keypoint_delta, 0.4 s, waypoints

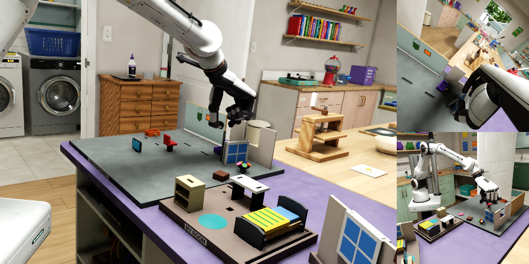R 110 256 1009, 3 100 3, 79 -4 61, 9, tips 25 44 155, 25 89 156, 9 61 106, -14 57 94, -30 55 84. Base. Camera 378, 2 26 96, 100 -10 0

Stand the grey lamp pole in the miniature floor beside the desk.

R498536500502500500502500500t500500500i500500500m500500500r500500500l500500500 B500500500
